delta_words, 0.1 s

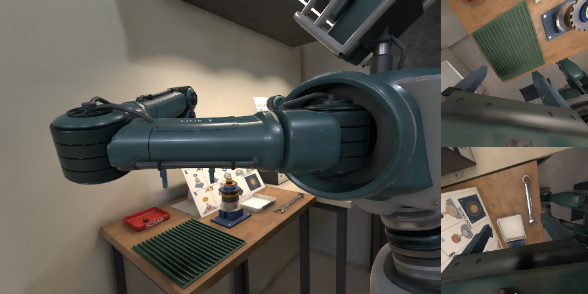R 226 161 897, 1 100 1, 72 0 -70, 105. L -92 155 566, 1 100 0, 99 -1 13, 110. Base. Camera 1227, -1 13 99, 100 6 0

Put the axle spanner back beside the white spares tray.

R left 2 up 3 away 2 tipaway 0 open 5 L right 0 tipaway 0 B500500500
